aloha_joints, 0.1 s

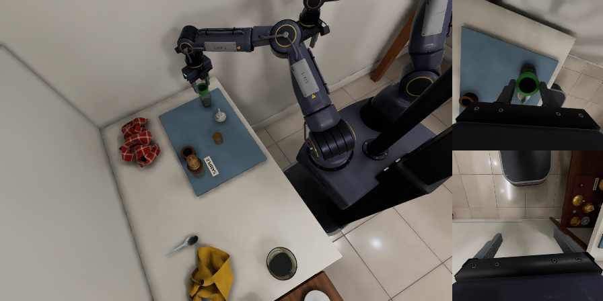R joints -26 34 8 90 -23 70 43, 445 -21 971, 0 0 -100, 0 100 0, 110. L joints -16 64 -88 59 53 87 143, 571 398 935, 0 0 -100, 16 -99 0, 51. Torso joints 459. Base. Camera -77 616 1667, 41 -17 -90, -54 -83 -9
[-0.282, 1.121, -1.537, 1.036, 0.919, 1.512, 2.493, 0.46, -0.447, 0.587, 0.142, 1.564, -0.397, 1.220, 0.754, 1.00, 0.459, 0.000, 0.000, 0.000]

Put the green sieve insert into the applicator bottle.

[-0.282, 1.121, -1.537, 1.037, 0.919, 1.511, 2.492, 0.43, -0.447, 0.587, 0.142, 1.564, -0.397, 1.220, 0.754, 1.00, 0.459, 0.000, 0.000, 0.000]
